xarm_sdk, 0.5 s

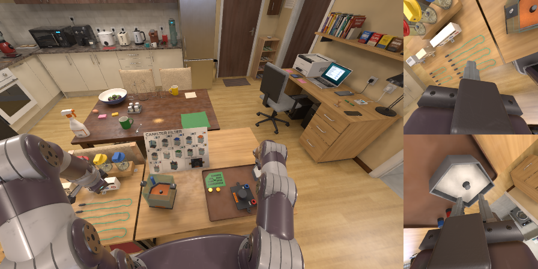R 525 -510 836, 6 -45 -89, 80 -51 31, 36. L 415 378 1052, 26 14 -95, -64 -71 -28, 0. Base. Camera 25 -12 1690, 71 -10 -69, -14 -99 0
right.set_servo_cartesian([525.1, -509.7, 835.6, 160.8, 19.1, 50.8])
right.set_gripper_position(324)
left.set_servo_cartesian([414.8, 378.3, 1052.0, -163.4, -5.5, -43.5])
left.set_gripper_position(0)
base.move(0.0, 0.0, 0.0)

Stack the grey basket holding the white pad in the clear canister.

right.set_servo_cartesian([531.2, -505.9, 837.3, 167.3, -11.7, 15.9])
left.set_servo_cartesian([414.8, 378.4, 1052.0, -163.5, -5.6, -43.5])
base.move(0.0, -0.1, 0.0)
